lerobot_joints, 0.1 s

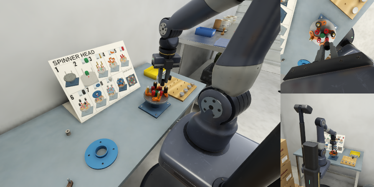R joints 16 5 118 0 56 24, 316 -75 980, 0 0 -100, -64 -77 0, 19. Torso joints 492. Base. Camera 43 424 1314, 51 -62 -60, -76 -65 3
{"j1.pos": 16.2, "j2.pos": 5.0, "j3.pos": 118.3, "j4.pos": -0.2, "j5.pos": 56.5, "j6.pos": 23.7, "grip.pos": 17, "t1.pos": 492.1, "forward.pos": 0.0, "left.pos": 0.0, "turn_left.pos": 0.0}

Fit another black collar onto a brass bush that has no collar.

{"j1.pos": 11.2, "j2.pos": 3.6, "j3.pos": 120.2, "j4.pos": 0.3, "j5.pos": 56.2, "j6.pos": 28.5, "grip.pos": 0, "t1.pos": 492.1, "forward.pos": -0.1, "left.pos": -0.1, "turn_left.pos": 0.0}
